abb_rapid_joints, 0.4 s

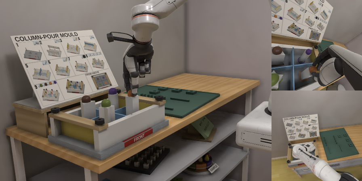R joints -34 12 112 -63 64 84, 572 195 163, 0 0 -100, 76 -65 0, 17, tips 22 45 176, 34 87 178, 9 81 178, -15 61 79, -31 60 72. Torso joints 572. Base. Camera -125 1073 426, 60 -77 -23, -79 -61 -4
MoveAbsJ [-33.7,12.1,111.6,-62.6,63.8,84.1], vmax, fine, tool0;
g_MoveTo 17.5;
Set_thumb [21.6,45.4,175.9];
Set_index [34.4,87.1,178.1];
Set_middle [9.5,81.3,177.6];
Set_ring [-14.6,60.6,79.5];
Set_little [-31.1,59.5,72.3];
Set_torso [572.3];
Set_base [0.0,0.0,0.0];

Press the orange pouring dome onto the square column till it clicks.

MoveAbsJ [-33.6,12.5,112.2,-62.9,62.4,84.6], vmax, fine, tool0;
g_MoveTo 2.5;
Set_thumb [22.6,63.4,170.9];
Set_index [32.4,78.1,175.1];
Set_middle [8.5,72.3,173.6];
Set_ring [-15.0,61.0,78.9];
Set_little [-30.2,58.8,72.3];
Set_base [0.1,-0.1,0.0];
